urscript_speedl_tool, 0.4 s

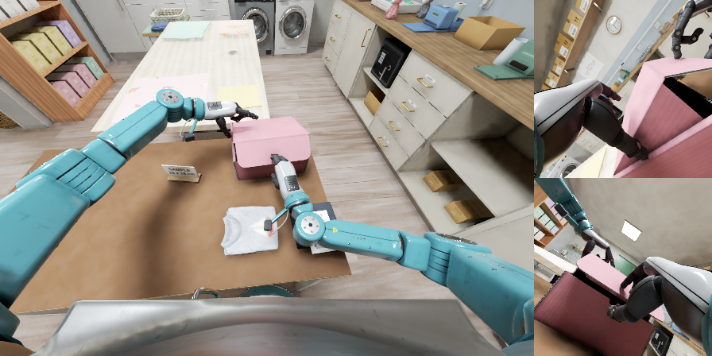R 20 433 352, -28 56 77, -6 -82 57, 28, tips 15 17 124, 15 76 125, 6 44 75. L -87 399 507, 45 85 26, -83 51 -21, 72, tips 16 12 123, 15 -106 123, 6 -44 74. Base. Head 0 54. Camera 1364, 0 81 58, 100 0 0

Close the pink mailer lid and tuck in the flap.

speedl(in_tool([0.000, 0.000, 0.000, 0.00, 0.00, 0.00]), a=5) # right
rq_move(182) # right
set_thumb([0.000, 0.000, 0.000]) # right
set_index([0.000, 0.000, 0.000]) # right
set_middle([0.000, 0.000, 0.000]) # right
speedl(in_tool([0.000, 0.002, 0.005, 0.03, 0.01, 0.00]), a=5) # left
rq_move(64) # left
set_thumb([0.000, 0.000, 0.000]) # left
set_index([0.000, 0.000, 0.000]) # left
set_middle([0.000, 0.000, 0.000]) # left
set_base([0.000, 0.000, 0.000])
set_head([0.00, 0.00])
